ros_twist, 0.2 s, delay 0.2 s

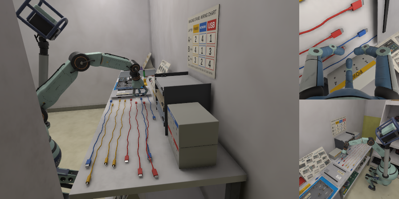R 579 347 68, 15 38 -91, 77 53 35, 26, tips 0 -21 132, 19 11 133, -18 11 133. Base. Camera 536 -974 448, 8 95 -31, 99 -10 -6

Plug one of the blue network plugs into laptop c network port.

twist: {linear: {x: 0.003, y: 0.096, z: -0.065}, angular: {x: 0.20, y: 0.29, z: -0.10}}
gripper: {position: 0.027}
thumb: {thumb_x: 0.000, thumb_y: 0.000, thumb_z: 0.000}
index: {index_x: 0.000, index_y: 0.000, index_z: 0.000}
middle: {middle_x: 0.000, middle_y: 0.000, middle_z: 0.000}
cmd_vel: {linear: {x: 0.000, y: 0.000}, angular: {z: 0.00}}
